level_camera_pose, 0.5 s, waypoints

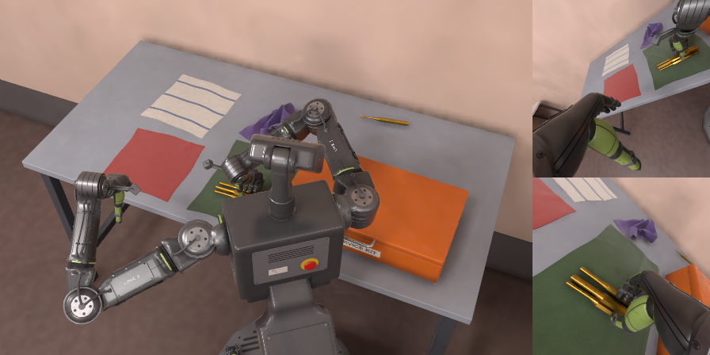R -104 1529 1324, -3 100 -8, 36 9 93, 27, tips 15 25 124, 21 67 125, 4 67 125, -13 67 122, -28 68 109. L -434 1331 1116, 0 100 0, -12 0 -99, 96, tips 15 12 123, 21 -106 124, 4 -106 125, -13 -107 122, -28 -104 102. Base. Camera 1562, -2 74 67, 100 2 0
R474882581497600492536509593027t500500500i500500500m500500500r500500500l500500500 L391833529500600500488500401096t500500500i500500500m500500500r500500500l500500500 B500500500

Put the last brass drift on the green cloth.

R474878581497600492535509593034t500497500i500504500m500504500r501505500l500505500
